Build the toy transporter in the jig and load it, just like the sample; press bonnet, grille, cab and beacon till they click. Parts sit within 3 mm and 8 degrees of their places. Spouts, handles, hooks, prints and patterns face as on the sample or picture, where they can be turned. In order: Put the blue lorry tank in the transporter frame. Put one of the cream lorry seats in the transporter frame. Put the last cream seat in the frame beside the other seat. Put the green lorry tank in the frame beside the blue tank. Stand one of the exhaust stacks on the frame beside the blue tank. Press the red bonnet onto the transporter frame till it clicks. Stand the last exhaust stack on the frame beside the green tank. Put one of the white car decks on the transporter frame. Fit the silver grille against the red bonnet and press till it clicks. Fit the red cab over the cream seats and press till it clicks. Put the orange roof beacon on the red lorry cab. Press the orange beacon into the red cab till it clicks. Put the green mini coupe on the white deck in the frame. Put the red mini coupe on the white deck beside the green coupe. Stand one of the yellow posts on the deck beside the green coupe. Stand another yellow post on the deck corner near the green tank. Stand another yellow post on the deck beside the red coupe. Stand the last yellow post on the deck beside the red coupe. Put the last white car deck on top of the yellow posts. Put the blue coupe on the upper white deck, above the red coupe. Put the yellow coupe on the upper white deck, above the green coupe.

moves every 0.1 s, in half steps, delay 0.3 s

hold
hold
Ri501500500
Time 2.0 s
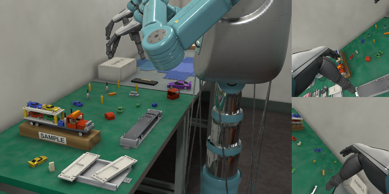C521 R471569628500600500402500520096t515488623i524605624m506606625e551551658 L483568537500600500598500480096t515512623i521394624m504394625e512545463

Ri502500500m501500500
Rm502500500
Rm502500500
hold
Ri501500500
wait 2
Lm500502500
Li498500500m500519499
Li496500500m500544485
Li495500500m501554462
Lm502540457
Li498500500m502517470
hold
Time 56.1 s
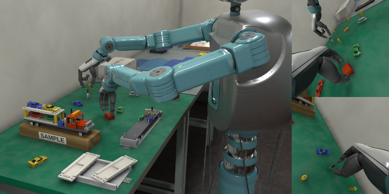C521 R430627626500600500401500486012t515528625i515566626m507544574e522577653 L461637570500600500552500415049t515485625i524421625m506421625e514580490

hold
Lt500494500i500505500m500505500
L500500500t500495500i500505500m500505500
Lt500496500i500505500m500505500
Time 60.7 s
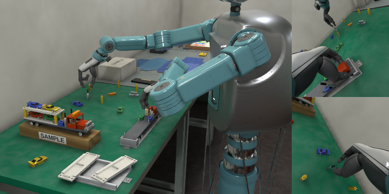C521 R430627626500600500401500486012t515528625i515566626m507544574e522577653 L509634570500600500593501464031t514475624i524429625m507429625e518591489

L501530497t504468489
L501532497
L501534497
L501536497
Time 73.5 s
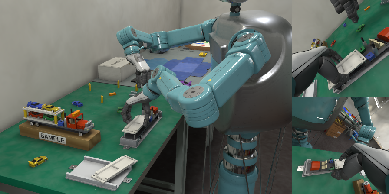C521 R498608563500600500549500413028t515517625i515576625m506544574e517577641 L493631529500600500593500463046t515484624i524422625m506422625e536581449

hold
hold
hold
hold
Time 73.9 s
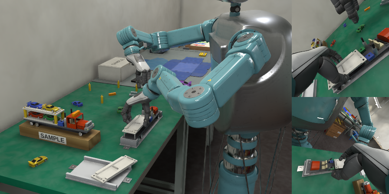C521 R498608563500600500549500413028t515517625i515576625m506544574e517577641 L493631529500600500593500463046t515484624i524422626m506422625e536581449

L497500499
L497502499499498498500
L498506501499498496500
L500508500
L500510500
L500510500
L500512500
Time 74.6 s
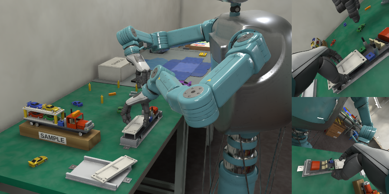C521 R498608563500600500549500413028t515517625i515576625m506544574e517577641 L492631529502600500593498464046t515484624i524422626m506422625e535581450

L500512500
L500510500
L500510500
L500510500
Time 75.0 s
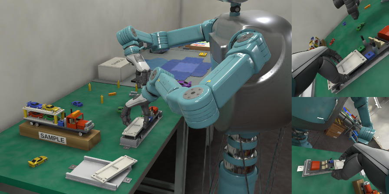C521 R498608563500600500549500413028t515517625i515576625m506544574e517577641 L492633529502600500593498464046t515484624i524422626m506422625e536582450

L500512500
L500508500
hold
hold
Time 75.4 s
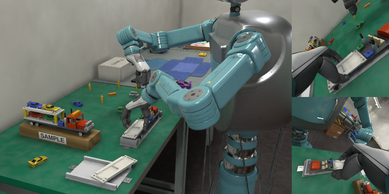C521 R498608563500600500549500413028t515517625i515576625m506544574e517577641 L492636529502600500593498464046t515484624i524422626m506422625e536583450

Lt501479496i499510498m500510497
L500502500t500493499i500504499m500503499
Lt500501500i500499500m500499500
L500500500t500501500i500499500m500499500
L502498499t500501500i500498500m500498500
L502496499t500501500i500498500m500498500
L500488500499500503500t500505500i500494500m500494500
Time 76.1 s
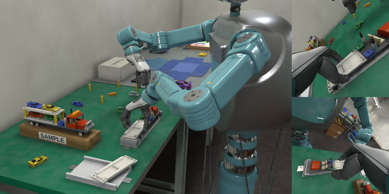C521 R498608563500600500549500413028t515517625i515576625m506544574e517577641 L492636529502600500593498464050t515486624i524421625m506421625e536583450

L500474500501500504500i500496500m500495500
L500452500t500503500m500498500
L500434500
L500432500t500499500e488464496
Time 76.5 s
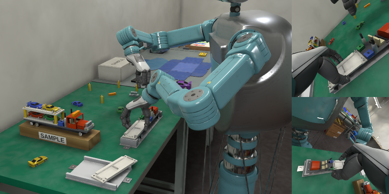C521 R498608563500600500549500413028t515517625i515576625m506544574e517577641 L493634529500600500593500464059t515490625i524416625m506416625e536582450

L500442500
L500466500
L500488500
hold
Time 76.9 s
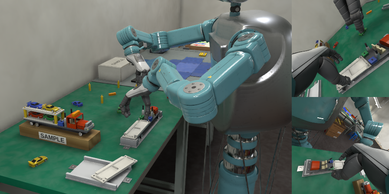C521 R498608563500600500549500413028t515517625i515576625m506544574e518577641 L493622529500600500593500464059t515491625i524416625m506416625e535578449

hold
R500500500
B500502494
B500505482
B501509469
